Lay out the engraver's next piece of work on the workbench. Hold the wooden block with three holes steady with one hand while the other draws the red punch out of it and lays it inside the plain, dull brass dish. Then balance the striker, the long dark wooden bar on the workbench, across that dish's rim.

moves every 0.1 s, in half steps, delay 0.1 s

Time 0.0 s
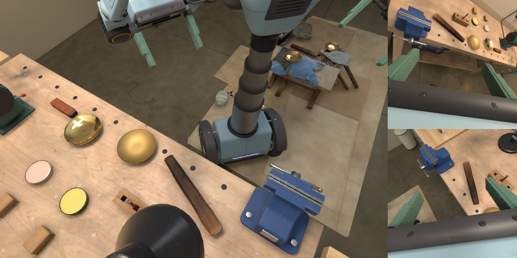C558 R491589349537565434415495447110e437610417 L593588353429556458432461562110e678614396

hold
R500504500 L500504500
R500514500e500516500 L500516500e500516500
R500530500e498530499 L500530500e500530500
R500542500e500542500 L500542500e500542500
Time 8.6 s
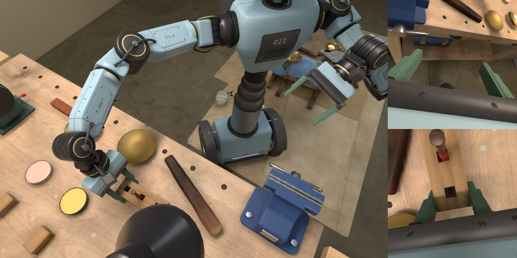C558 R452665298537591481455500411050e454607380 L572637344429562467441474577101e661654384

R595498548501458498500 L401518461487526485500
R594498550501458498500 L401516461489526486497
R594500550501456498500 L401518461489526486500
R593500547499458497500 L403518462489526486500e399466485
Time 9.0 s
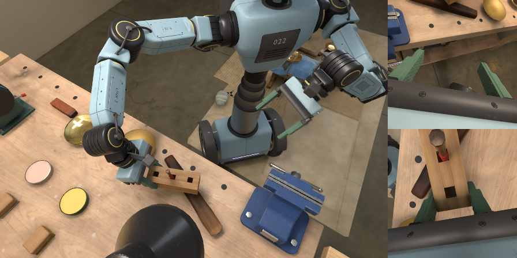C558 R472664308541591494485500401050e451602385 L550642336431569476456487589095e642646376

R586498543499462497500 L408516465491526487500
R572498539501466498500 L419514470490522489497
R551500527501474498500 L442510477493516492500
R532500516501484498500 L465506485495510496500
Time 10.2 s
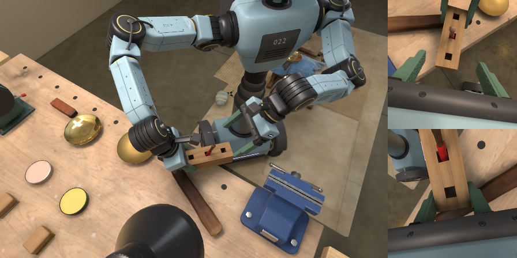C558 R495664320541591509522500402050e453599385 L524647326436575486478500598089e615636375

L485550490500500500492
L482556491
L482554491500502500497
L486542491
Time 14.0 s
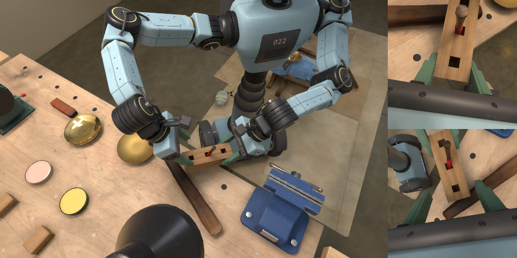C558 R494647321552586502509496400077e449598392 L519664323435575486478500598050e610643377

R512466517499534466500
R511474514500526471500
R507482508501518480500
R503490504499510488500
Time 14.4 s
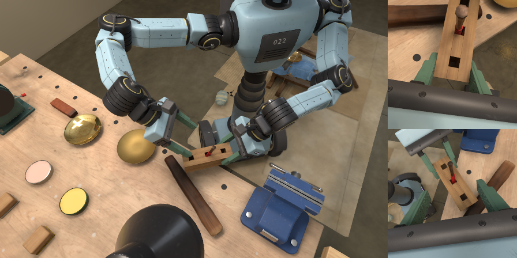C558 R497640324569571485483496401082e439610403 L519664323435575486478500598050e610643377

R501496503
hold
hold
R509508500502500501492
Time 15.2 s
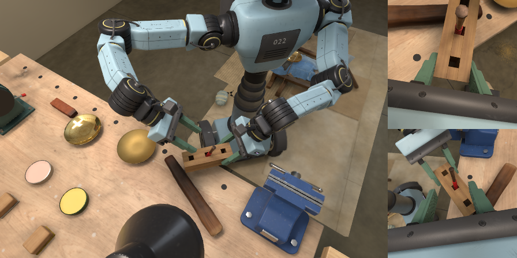C558 R501642324572568483479498402055e438612404 L519664323435575486478500598050e610643377

R540540490502500501488
R530530492502500501500
R520520494
R512510499
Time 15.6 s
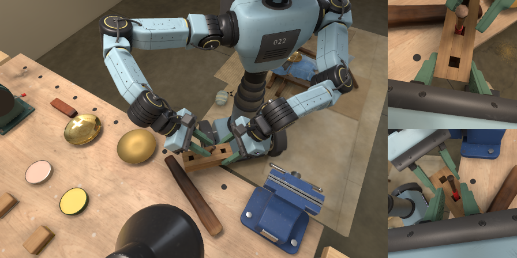C558 R509650322571568483478499402028e441608399 L519664323435575486478500598050e610643377

hold
R500500500
R498500499500502500472
hold
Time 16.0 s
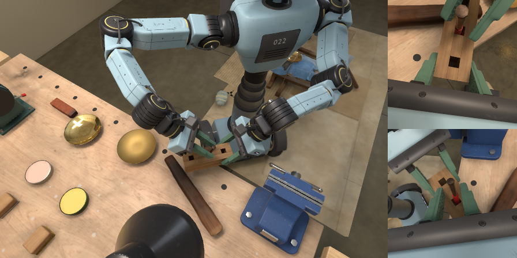C558 R511652321571568483478499402028e442607399 L519664323435575486478500598050e610643377

hold
R502498501
hold
hold
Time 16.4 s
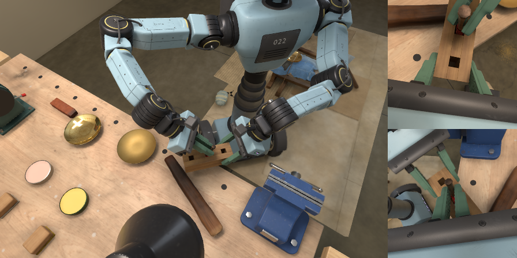C558 R511651321571569483477499403009e442607399 L519664323435575486478500598050e610643377

hold
hold
R503492499
R505482498
R509470500
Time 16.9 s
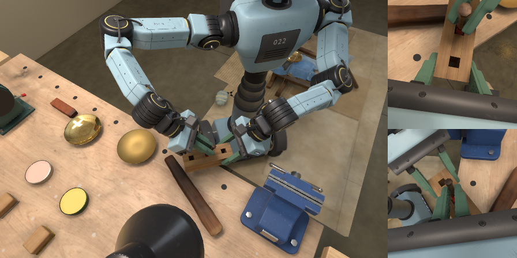C558 R511650321571569483477499403009e442607399 L519664323435575486478500598050e610643377

R513460500
R514456498
R512458497
R510466498
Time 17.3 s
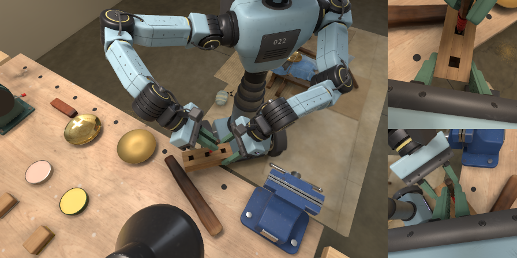C558 R514642321571569483477499403009e443603398 L519664323435575486478500598050e610643377

R507478499
R504488500
hold
hold
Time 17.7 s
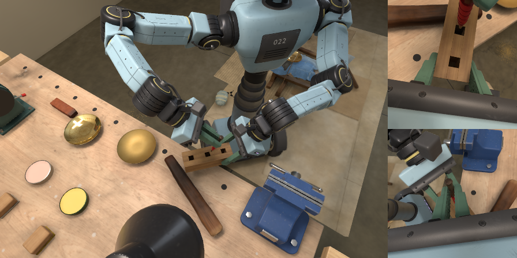C558 R515637320571569483477499403009e445600398 L519664323435575486478500598050e610643377

hold
R487506505500498509500
R469514509498496517500
R445526518497494530500e491502518
R421538526497494543500e489502523
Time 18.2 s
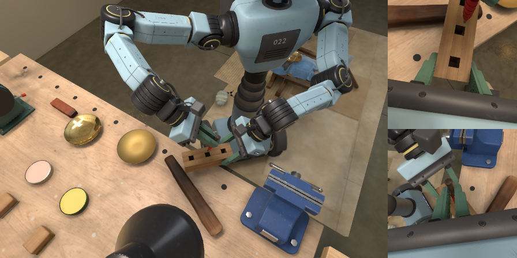C558 R512639321567573483479497402009e445599399 L519664323435575486478500598050e610643377

R405544532496492554500
R395546534497490561500
R391548537499490562500
R390546536500488560500
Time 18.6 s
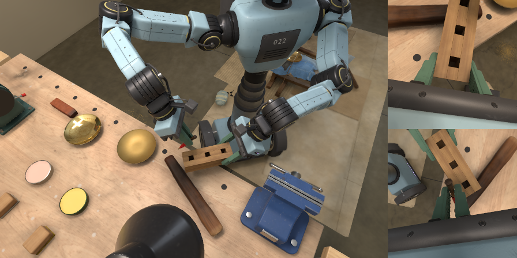C558 R492648328536592484488488401009e442599405 L519664323435575486478500598050e610643377

R390544536502488561500
R389542538504488562500
R389540538505488560500
R397540535506490556500e512466517
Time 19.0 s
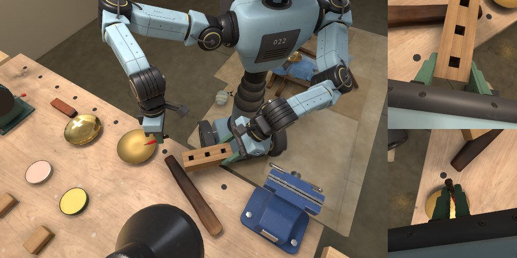C558 R468658336494599487503487401009e441597411 L519664323435575486478500598050e610643377

R418544527506492547500
R442548519504494533500
R468542511502496519500
R488532506
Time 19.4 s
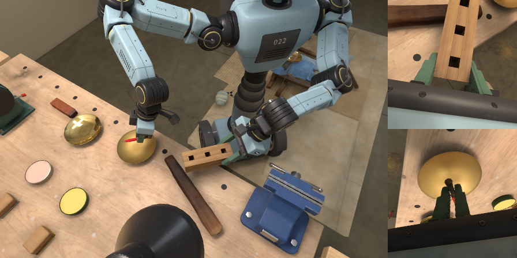C558 R450668342462592489513493401009e443593413 L519664323435575486478500598050e610643377

R499518502
hold
R500500500
hold
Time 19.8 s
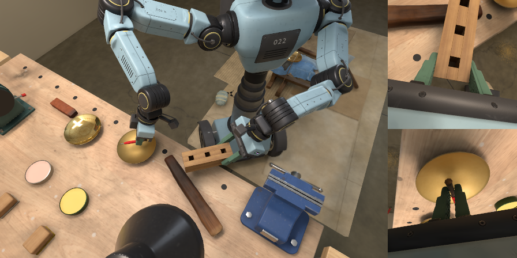C558 R449672343459591489513494401009e442594412 L519664323435575486478500598050e610643377

hold
R502502501
R502504501
R503506499
R503506499
R503508499
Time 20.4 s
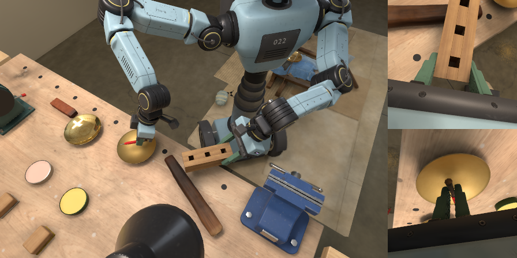C558 R449673342459591489513494401009e442595411 L519664323435575486478500598050e610643377

R504508500
R504508500
R504510500
R504510500
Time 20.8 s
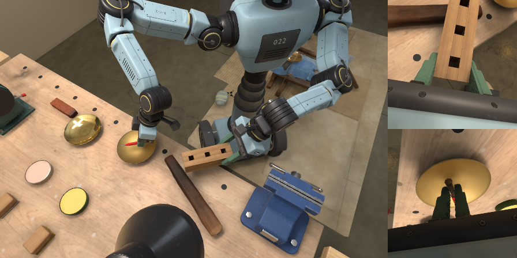C558 R450675342459591489513494401009e442595410 L519664323435575486478500598050e610643377

R503508499
R503508499
R503510499
R503510499
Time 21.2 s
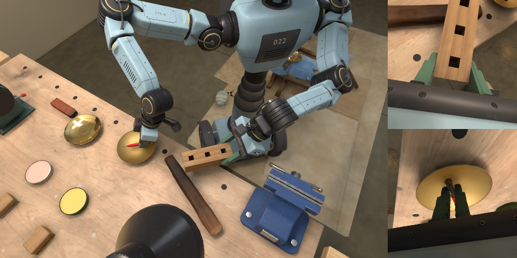C558 R450677342459591489513494401009e442597409 L519664323435575486478500598050e610643377

R503510499
R500510500
R500508500
R500508500
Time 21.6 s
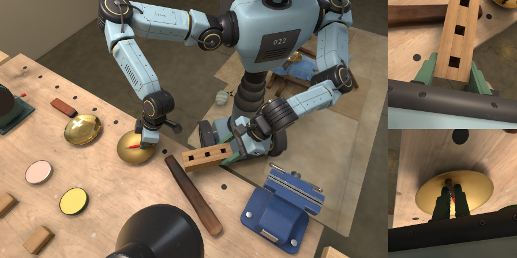C558 R451679342459591489513494401009e442598408 L519664323435575486478500598050e610643377

R500500500 L500500500500500500500
hold
hold
hold
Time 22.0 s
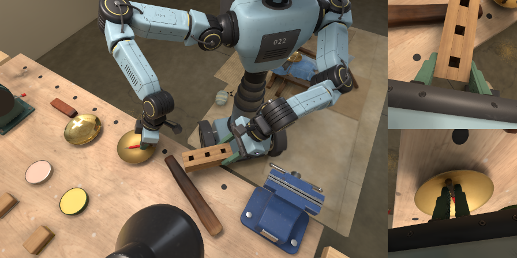C558 R451679342459591489513494401009e441598408 L519664323435575486478500598050e610643377

hold
hold
R502498501
R502498501500500500514
R500498500
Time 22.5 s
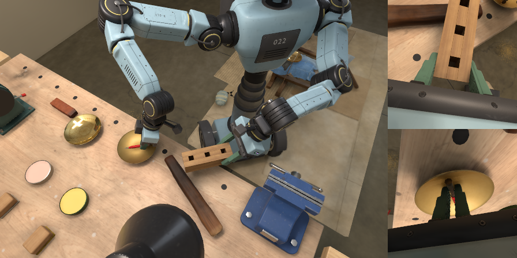C558 R451679342459591489513494401009e441598408 L519664323435575486478500598050e610643377

hold
hold
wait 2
R502488501
R504472502
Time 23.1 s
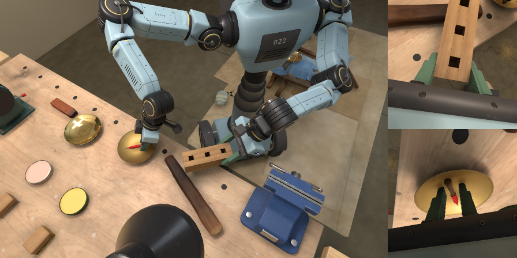C558 R451679342459591489513494401023e442598408 L519664323435575486478500598050e610643377

R508448502
R516432499500500496512
R536430486504498482500
R555436469511496468524
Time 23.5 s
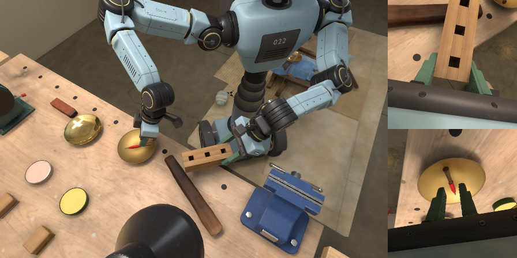C558 R453669342460591489513494401029e443593411 L519664323435575486478500598050e610643377

R573448455515494456500
R586458446514494447521
R591460444514494443500
R589458443513492442518
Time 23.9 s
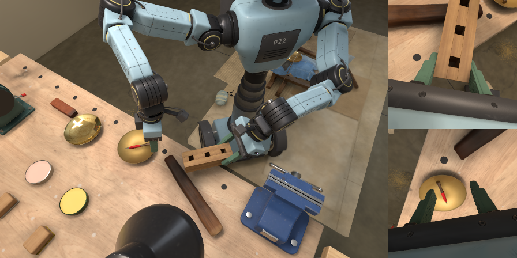C558 R468656333491600497516498401067e445594404 L519664323435575486478500598050e610643377

R583460447511494445500
R574464453510496452505
R552472465508496466500
R532484480504496478500
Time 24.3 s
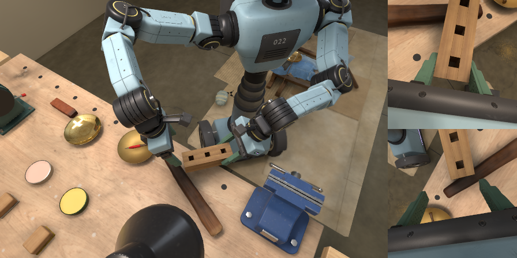C558 R486647321531595507520500402090e452594391 L519664323435575486478500598050e610643377

R515492492
R504498497
hold
hold
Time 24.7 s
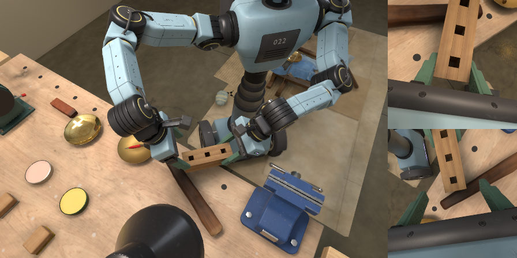C558 R490645319541591509522500402090e454594387 L519664323435575486478500598050e610643377

hold
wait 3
R502512501501500498497
R505524503501500498490
R509542504
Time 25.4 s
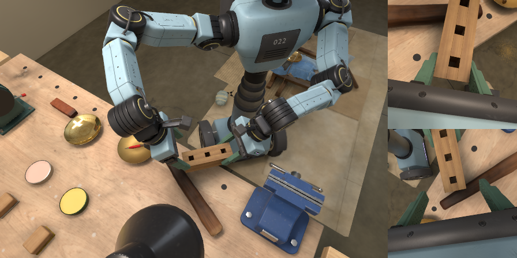C558 R490646319541591509522500402090e454595387 L519664323435575486478500598050e610643377

R513556504500500500493
R514562502
R514558502502500501497
R512546503
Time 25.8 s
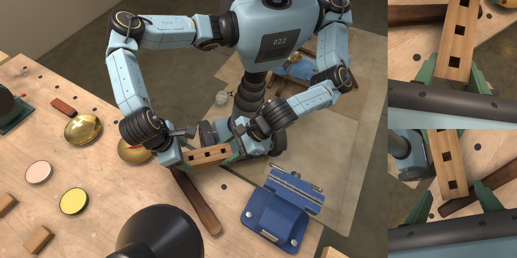C558 R493657319541591509522500402073e453598386 L519664323435575486478500598050e610643377

R507530503
hold
R500502500
hold
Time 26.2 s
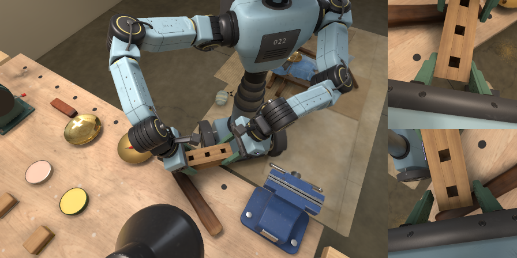C558 R495664320541591510522501402070e453600385 L519664323435575486478500598050e610643377

R500500500498500499460
R500500500500500500460
R500500500500500500460
R500500500500500500460
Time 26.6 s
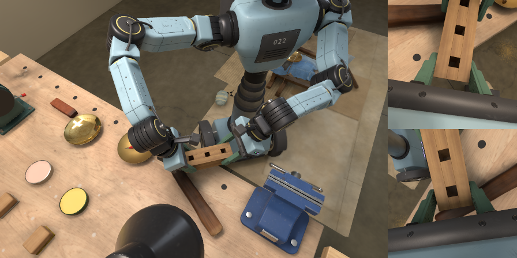C558 R495665320541591510522501402050e453600385 L519664324435575486479500598050e610643377

R499500502500500500490
R499500502500500500490
R500500500500500500490
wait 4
L501498498499498502526
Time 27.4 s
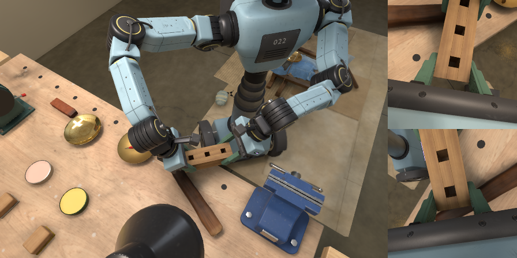C558 R495665320541591509521501402050e453600385 L519664324435575486479500598050e610643377

hold
R502498501
L499502502500500500500
hold
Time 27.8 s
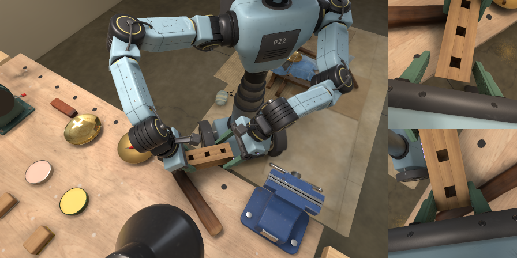C558 R495665320540591509521501402050e453600385 L519664323435575485478500598076e611643377

hold
L500496500
L502490501
R493498497500502500500 L505476503
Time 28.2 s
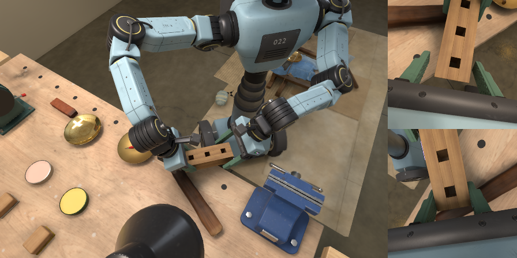C558 R495665320540591509521501402050e453600385 L519664323435575485478500598076e610643377

R482498491500508500500 L512456503
R461498479501518498500 L518442504
R436500467499530497500 L526432506
R416502457498538499500 L540444508500498500500
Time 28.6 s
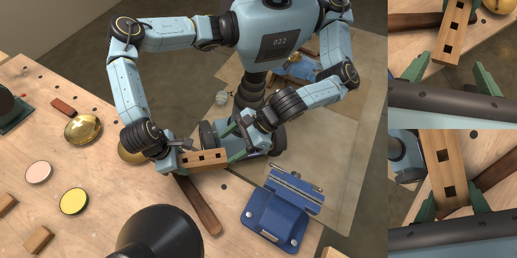C558 R488665316541591505511501401050e452600385 L522653324435575485478500598076e612639375

R405500452500542500500 L558472513500496500500
R403500449500546500500 L559492511500496500500
R401500448500546500500 L543500507
R398502449500546500500 L522502506503498499500
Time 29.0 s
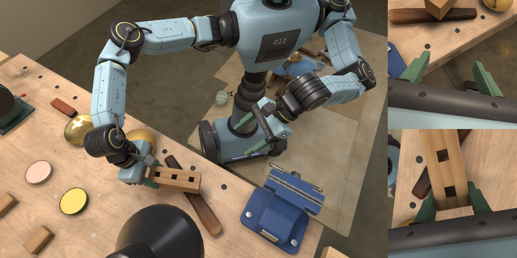C558 R467665306541591491478501402050e451604385 L534647326435574483476501597076e623638374

R403502449498546499500 L507502503
R417510456498538499500
R440524467498526499500
R465538481498516499500
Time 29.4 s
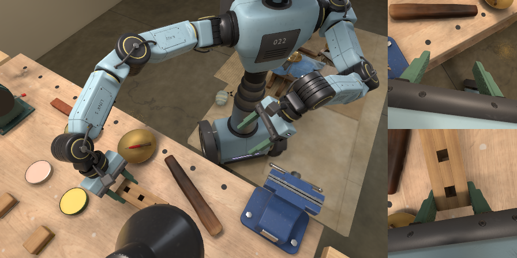C558 R447667296537591479449501414050e455609378 L535647327436575484475500597076e626639374

R485544490498508499500
R495542497500504500500
R498536499
R500524500
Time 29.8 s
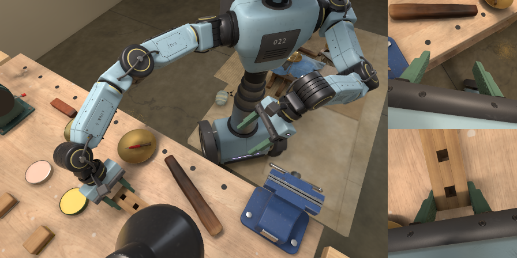C558 R444676295535591477444501417050e456615374 L535647327436575484475500597076e626639374

hold
hold
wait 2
R501502498498500499526
hold
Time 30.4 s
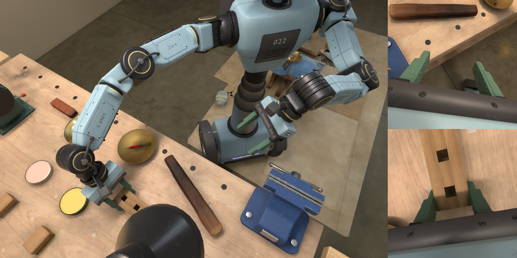C558 R444678295535591477444501417050e456617374 L535647327436575484475500597076e626638374

hold
hold
hold
hold
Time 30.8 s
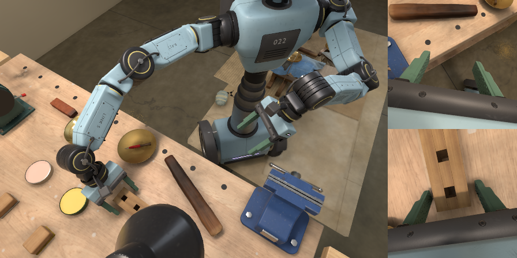C558 R444679294536590476444500417076e456617374 L535647327436575484475500597076e626639374

R500498500
R499490502
R496478503
R494458504
R497438507
